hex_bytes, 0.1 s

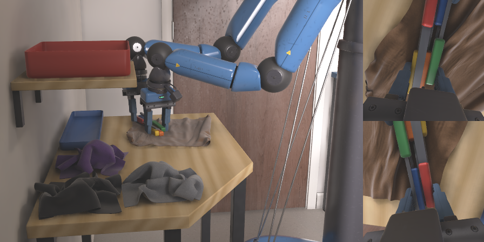R -134 382 1439, 8 98 -16, -90 0 -44, 36. L -76 383 1320, -7 99 16, 90 -1 44, 45. Base. Camera 402, 0 27 96, 100 0 0

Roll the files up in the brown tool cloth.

80A7FF7D5800800800AA58068027D380080080092C800800800
